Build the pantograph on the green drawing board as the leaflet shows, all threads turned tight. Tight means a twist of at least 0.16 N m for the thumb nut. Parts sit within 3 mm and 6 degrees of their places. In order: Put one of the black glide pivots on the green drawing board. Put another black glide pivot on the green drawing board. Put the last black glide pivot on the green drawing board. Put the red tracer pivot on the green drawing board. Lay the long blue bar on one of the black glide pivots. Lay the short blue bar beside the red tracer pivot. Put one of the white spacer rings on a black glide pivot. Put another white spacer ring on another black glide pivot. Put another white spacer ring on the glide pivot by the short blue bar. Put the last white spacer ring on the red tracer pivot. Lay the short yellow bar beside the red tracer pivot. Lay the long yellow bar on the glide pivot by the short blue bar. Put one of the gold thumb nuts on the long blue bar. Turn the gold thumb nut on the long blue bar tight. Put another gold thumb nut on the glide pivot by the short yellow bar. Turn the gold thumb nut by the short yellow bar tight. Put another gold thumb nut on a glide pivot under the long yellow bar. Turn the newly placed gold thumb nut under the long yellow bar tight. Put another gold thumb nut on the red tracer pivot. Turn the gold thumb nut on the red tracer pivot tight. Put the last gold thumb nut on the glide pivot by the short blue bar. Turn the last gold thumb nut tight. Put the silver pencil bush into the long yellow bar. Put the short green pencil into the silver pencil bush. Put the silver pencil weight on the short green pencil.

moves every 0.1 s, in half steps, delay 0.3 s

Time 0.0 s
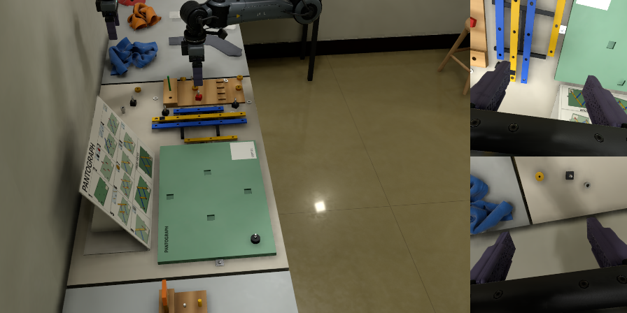C543 R390735675500600500510500400094e465683724 L469739608500600500510500400094e555690635

hold
B500502502
B499508506
B499517511
B498525517
B497533523
B496540528
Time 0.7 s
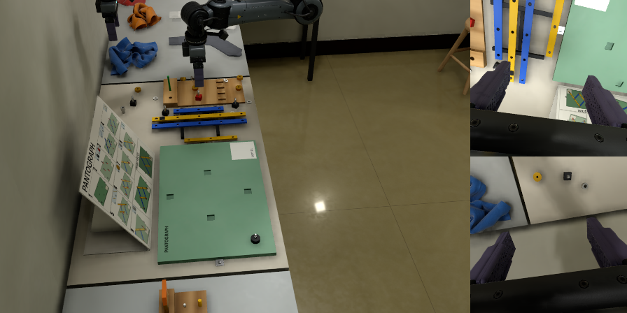C543 R390735671500600500511500401094e465683722 L471739606500600500511500401094e556690634

B496546532
B495552536
B494557540
B494561543
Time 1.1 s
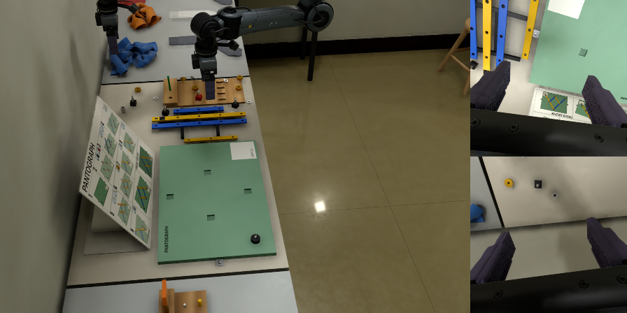C543 R395735645500600500519500402094e466683705 L481739586500600500519500402094e562690623

B494564545
B493566547
B492567548
B492568548
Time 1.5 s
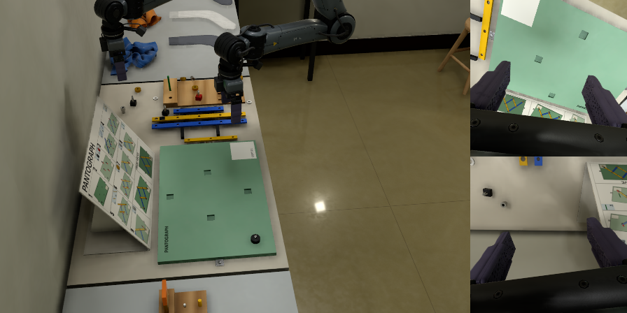C543 R408735604500600500531500405094e470683673 L500739556500600500531500405094e576690604

B493568547
B493566546
B493563544
B494559542
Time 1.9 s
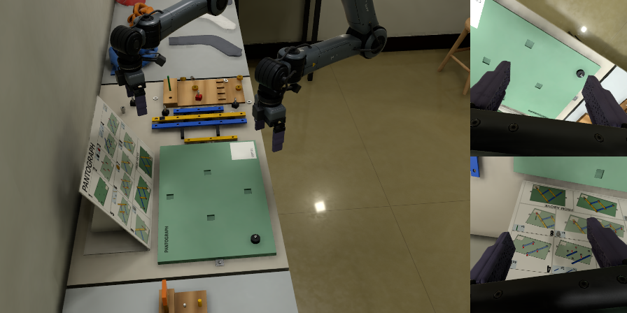C543 R429735558500600500545500411094e481683636 L528739524500600500545500411094e595690583

B495554538
B495549535
B496543531
B497537526
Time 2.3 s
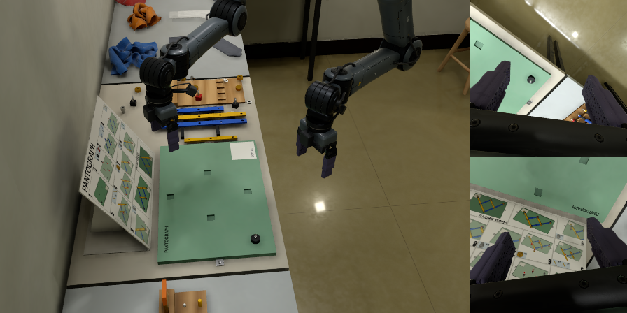C543 R455735519500600500556500417094e495683603 L557739499500600500556500417094e616690567

B498530520
B498522515
B499513510
B500505504
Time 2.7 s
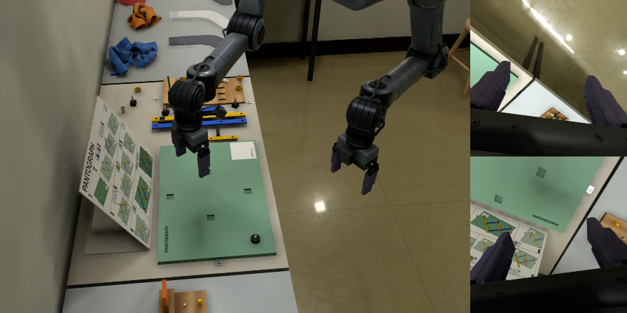C543 R474735496500600500564500423094e508683581 L578739485500600500564500423094e632690557

hold
hold
hold
hold
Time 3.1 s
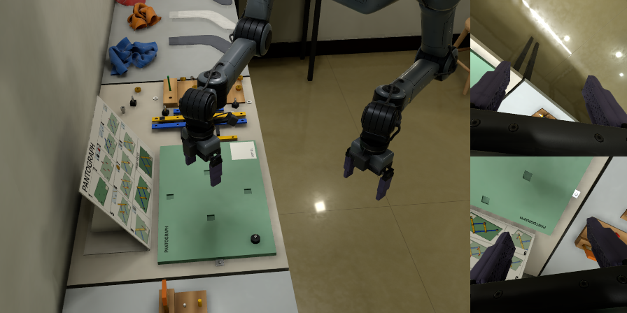C543 R480735490500600500566500424094e513683574 L583739482500600500566500424094e637690554

hold
hold
hold
hold
hold
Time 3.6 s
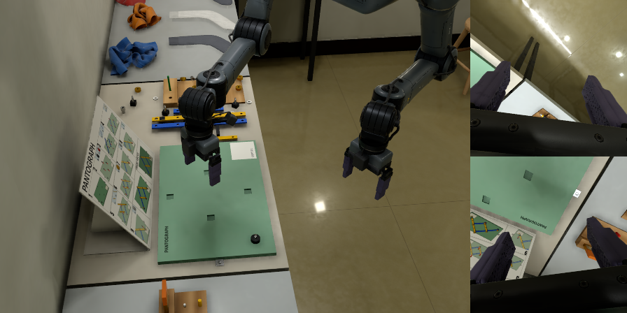C543 R480735490500600500565500424094e513683574 L583739482500600500565500424094e637690554

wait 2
R491500523498498500460
R482500551496496502460
R473502574495494505460
R468500586493494505500
R465500595493494505460
R465502597493492505460
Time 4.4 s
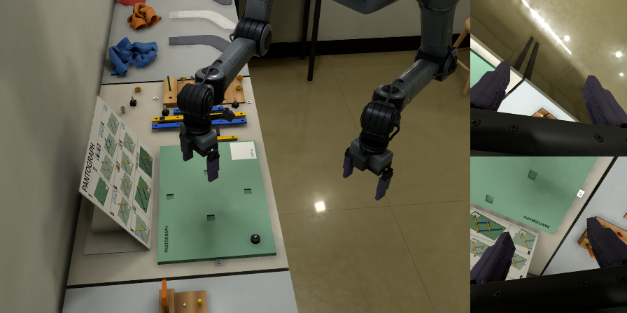C543 R477735495499600498567499425094e513686579 L583739482500600500565500424094e637690554

R463502597495492507500
R463500597495492509500
R463500597495490509500
R463502597497492508500
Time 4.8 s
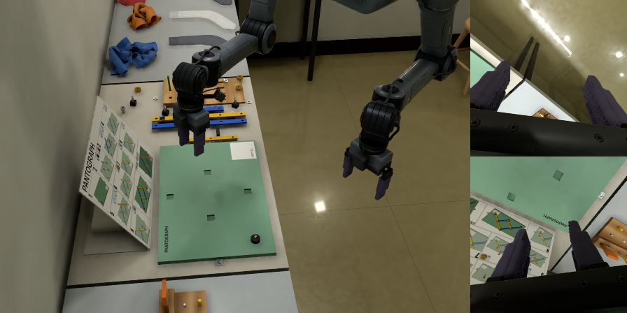C543 R470735516495600492571497429044e518694597 L583739482500600500565500424094e637690554

R461500595499492510500
R461500597499490510500
R461500597499490510500
R461500595501490512500
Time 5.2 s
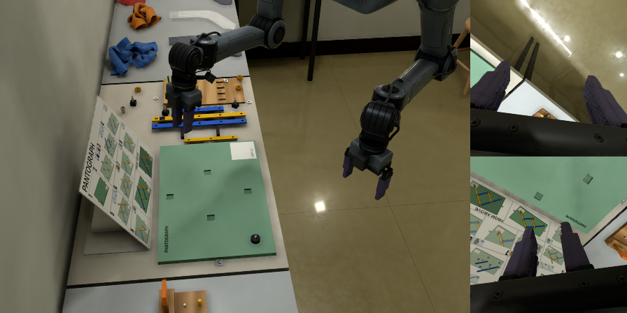C543 R462735538490599487575500434032e526698611 L583739482500600500565500424094e637690554

R461500595505490511500
R459500598505490511500
R459500598507488511500
R459500598509488509500
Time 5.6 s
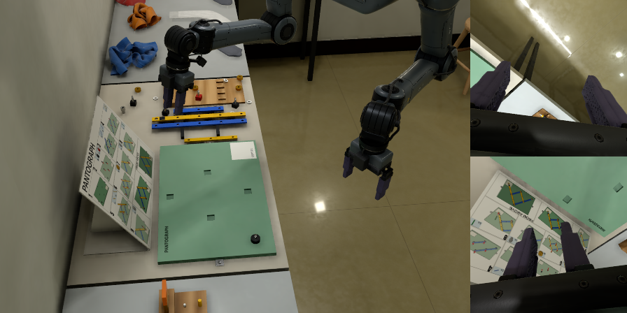C543 R453734559483597486580506441032e535698618 L583739482500600500566500424094e637690554

R457500598511488507500
R455500596511488507500
R455500596513486506500
R455498596514486502500
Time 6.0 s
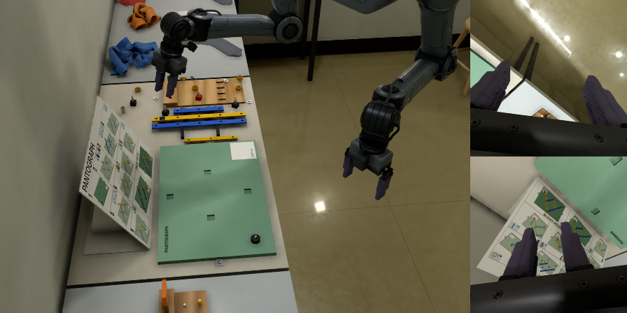C543 R444734582476597489584515449032e539698619 L583739482500600500565500424094e637690554

R453498596514486498500
R451500593512484497500
R451500593511484495500
R449500593511484493500
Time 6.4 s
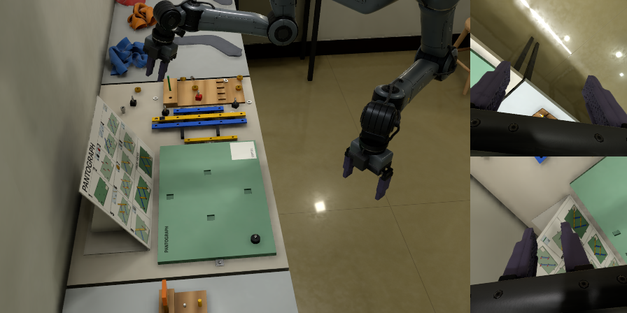C543 R434734603474596495589522460032e535698616 L583739482500600500565500424094e637690554

R447500591509484489500
R446500587508484487500
R446500587506484485500
R446502585502484484500
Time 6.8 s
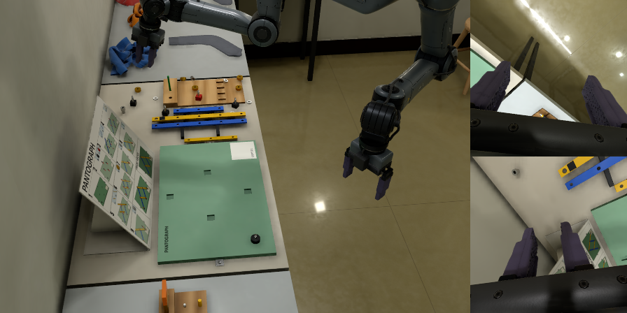C543 R423735624478598500594521473032e521698615 L583739482500600500565500424094e637690554

R445512581500486484500
R449526577500488486500
R459550563499490488500
R471568544499492492500
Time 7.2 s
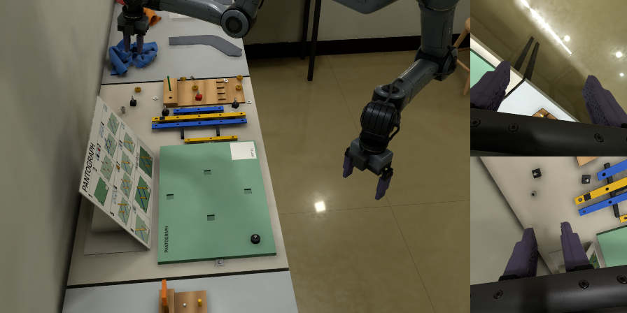C543 R410735644490599501599510487032e501693622 L583739482500600500565500424094e637690554

R487568522500496496500
R497554506
R500530500
R502510498
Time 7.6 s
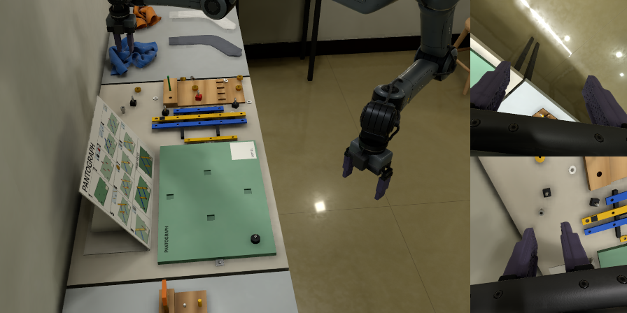C543 R401745658500600500600500495032e486684636 L583739482500600500565500424094e637690554

hold
hold
R500502500
R500508500e498506502 L500506500e500506500
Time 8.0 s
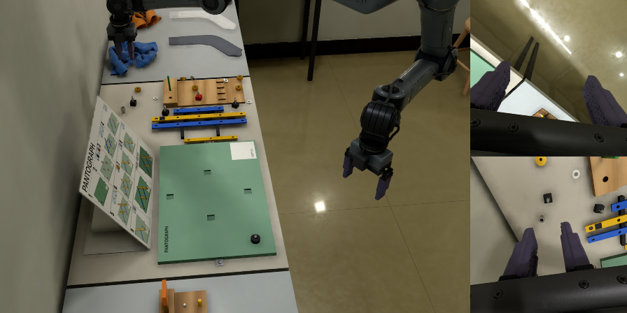C543 R400753659500600500600500495032e485683639 L583739482500600500565500424094e637690554

R500518500e498518502 L500518500e500518500
R500530500e500532500 L500532500e500532500
R500542500e500538500 L500542500e500540500
R500550500e498540502 L500550500e498540502
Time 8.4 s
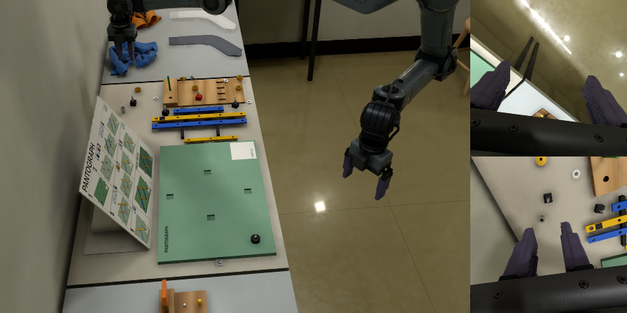C543 R401753658500600500600500495032e485683639 L583739482500600500565500424094e637690554

R500548500e498538502 L500548500e498540502
R500542500e500540500 L500542500e498540502
R500538500e500540500 L500540500e500540500
R500540500e500540500 L500540500e502540500
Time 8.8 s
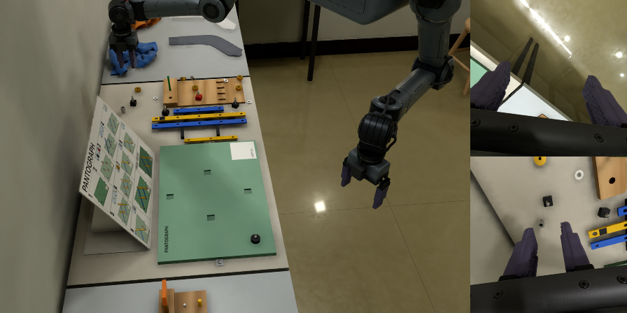C543 R401763658500600500600500495032e485691639 L583748482500600500566500424094e637698554

R498540500e500540500 L500538500e500540500
R500538500e500540498 L500538500e500540500
R500536500e500540500 L500538500e500540500
R500538500e500540500 L500540500e500540500
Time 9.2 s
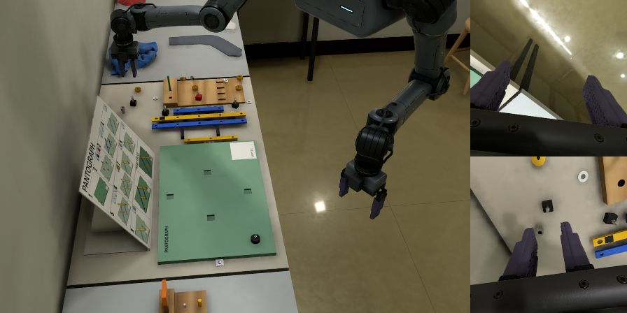C543 R401772658500600500600500495032e485700640 L583758482500600500566500424094e637707554

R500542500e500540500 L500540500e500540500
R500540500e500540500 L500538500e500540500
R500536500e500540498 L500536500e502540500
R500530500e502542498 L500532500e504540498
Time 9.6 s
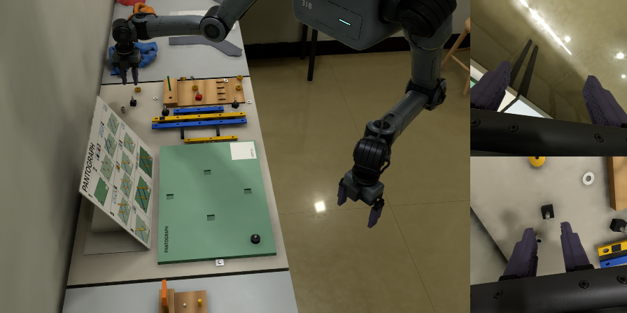C543 R401781658500600500600500495032e485709640 L583767482500600500565500424094e637716554

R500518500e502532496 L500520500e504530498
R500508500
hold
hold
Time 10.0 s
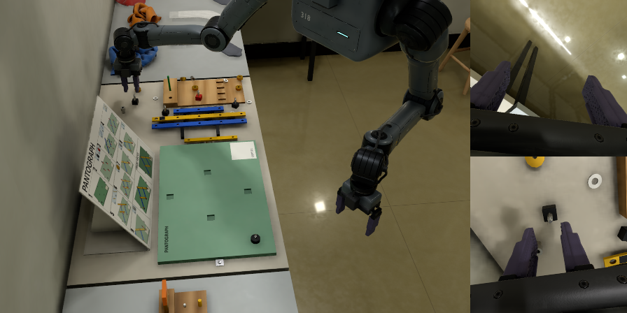C543 R400789658500600500600500495032e485718639 L583775482500600500566500424094e637725554

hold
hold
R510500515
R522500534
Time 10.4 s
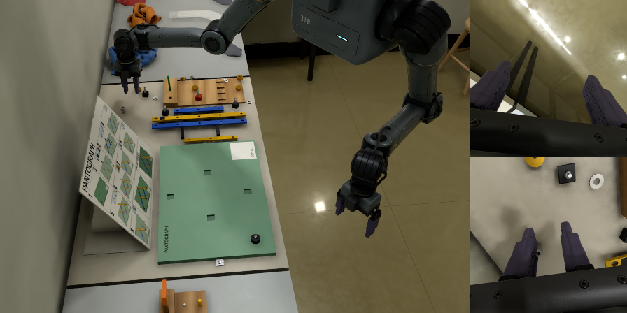C543 R400790658500600500600500495032e485720639 L583776482500600500565500424094e637727554

R532500548500502500500
R535502552
R530502545
R522502532
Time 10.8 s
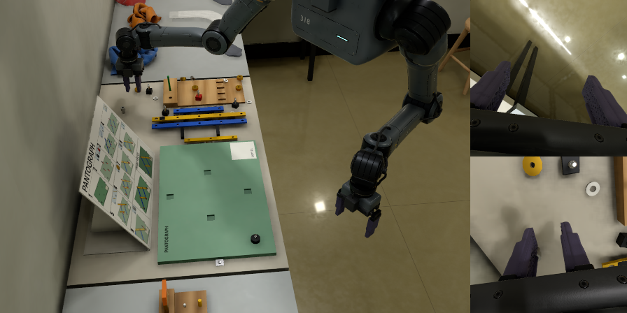C543 R403790662500600500600500495032e487721640 L583776482500600500565500424094e637727554

R510500517 L500500500
R503500506
R500500502
hold
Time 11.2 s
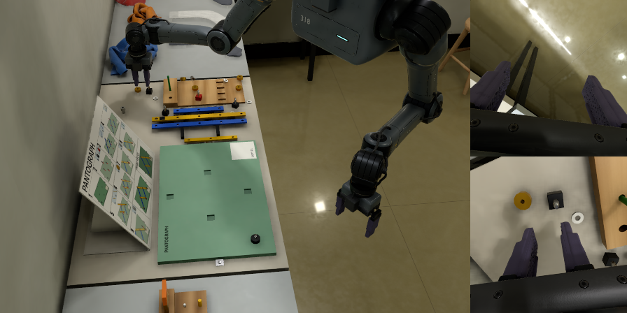C543 R409790672500600500600500494032e491722643 L583776482500600500565500424094e637727554

hold
R507500511500502500500
R515500522500504500500
R517500524
R513500521500502500500
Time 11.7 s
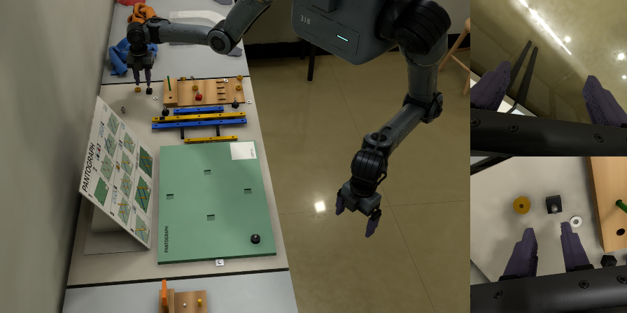C543 R410790672500600500600500494032e491722643 L583776482500600500565500424094e637727554

R507500511
R502500504
hold
hold
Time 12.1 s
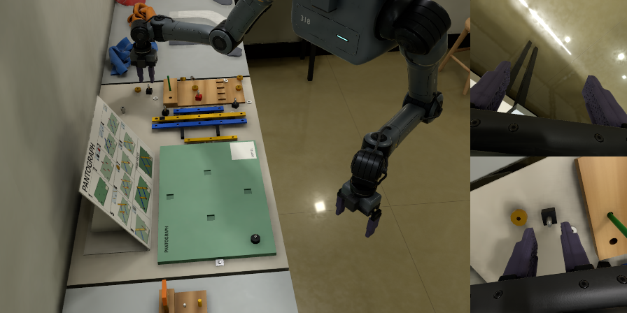C543 R413790677500600500600500492032e493722644 L583776482500600500565500424094e637727554

hold
R500520502
R500540502
R500546500
R498546498
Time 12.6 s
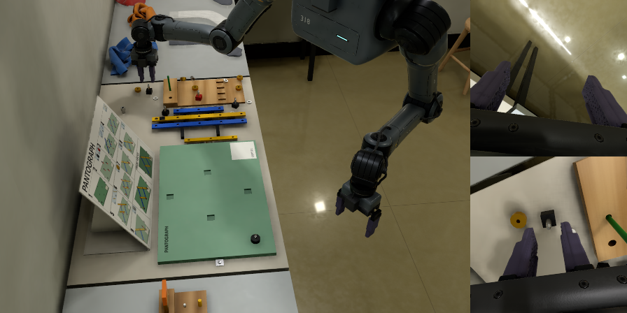C543 R413790678500600500600500492032e493722645 L583776482500600500565500424094e637727554

R500536498502500500500
R500524500
R500512500
hold
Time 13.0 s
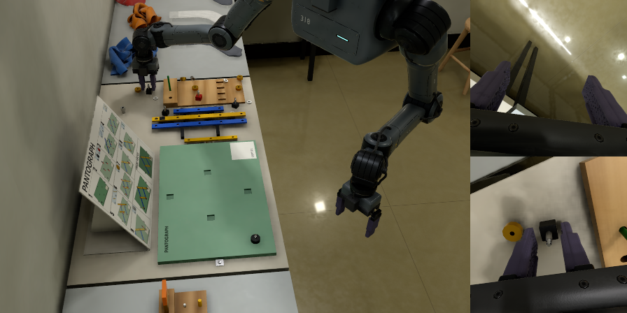C543 R413801678500600500600500492032e492721648 L583776482500600500565500424094e637727554

hold
hold
R502500500500500500467
hold
hold
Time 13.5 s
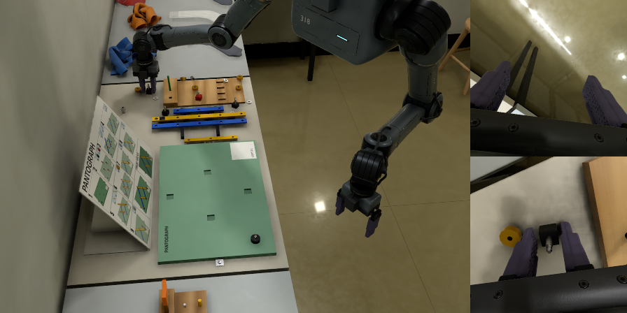C543 R413803678500600501600500492032e491720649 L583776482500600500565500424094e637727554

hold
hold
hold
R500496500
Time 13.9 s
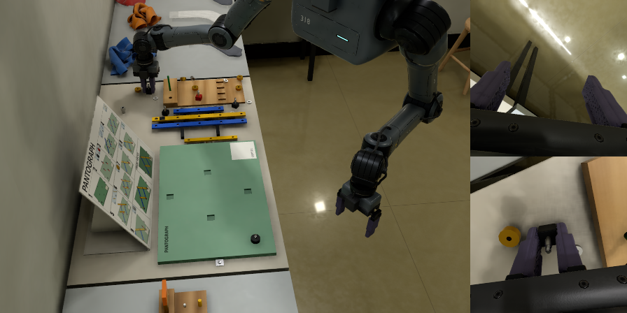C543 R413803678500600501600500492021e492720649 L583776482500600500565500424094e637727554

R501476494
R506454481
R516448452
R527450424500498498500
R533466407500496498500
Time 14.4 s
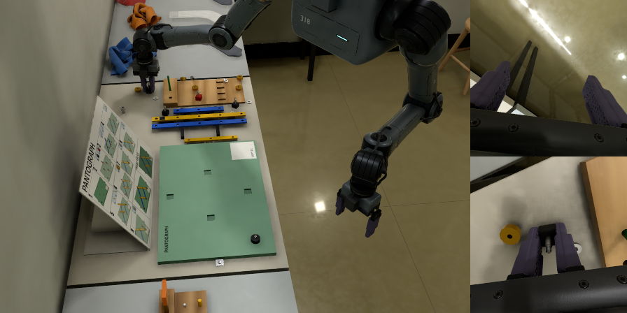C543 R413800677500600501600500492021e493721648 L583776482500600500565500424094e637727554

R534482401
R534492397498496500500
R534498395
R534500395500496498500
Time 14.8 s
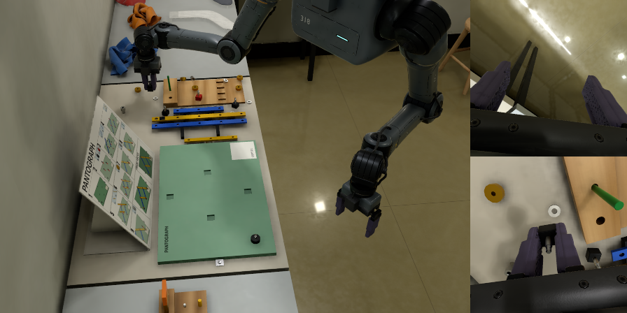C543 R418790663500600501600500493021e501729635 L583776482500600500566500424094e637727554

R532500395500496498500
R530502396498496500500
R530502396498496500500
R528500396500496500500
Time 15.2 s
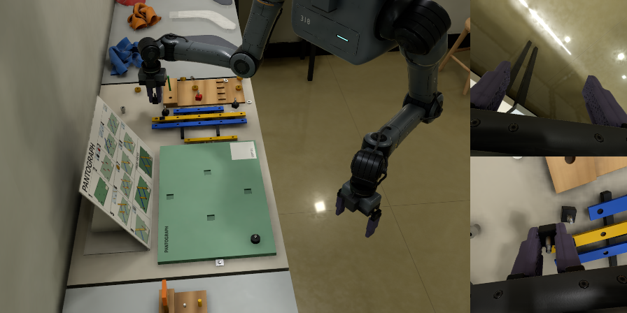C543 R426789640500600501600500496021e511733622 L583776482500600500565500424094e637727554

R524500396500494500500
R522500397
R519500395500496498500
R517500393500494498500
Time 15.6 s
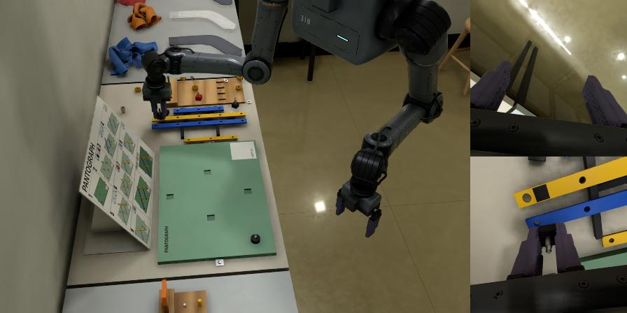C543 R433789616500600501600500499021e520735616 L583776482500600500565500424094e637727554

R515500393498496500500
R513500394498496500500
R513500394
R511500394500496500500
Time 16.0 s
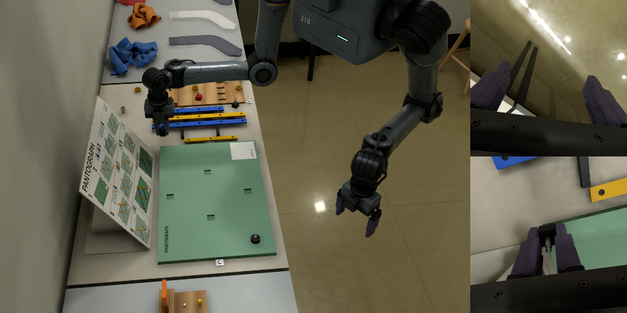C543 R437789593500600501600500503021e522735614 L583776482500600500565500424094e637727554

R511500394
R509500392498498500500
R509500392498496500500
R509500392
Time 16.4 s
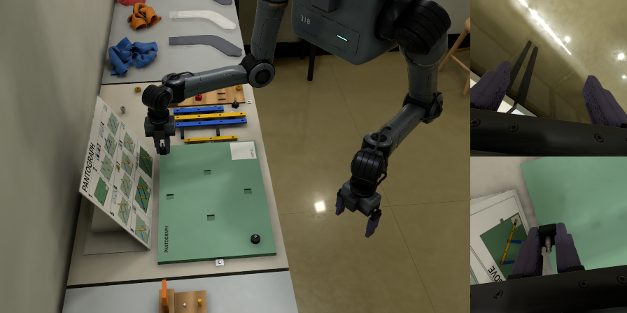C543 R440789569500600501600500505021e518734610 L583776482500600500565500424094e637727554

R509502394500498500500
R510508396498498500500
R508514402498498500500
R507520425
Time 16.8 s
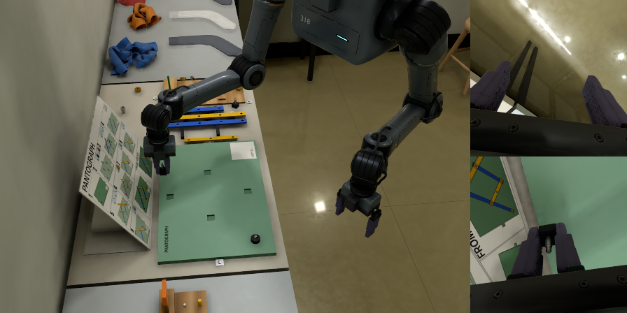C543 R443789545500600501600500508021e509731602 L583776482500600500565500424094e637727554

R504522451500498500500
R502514480
R501504494
hold
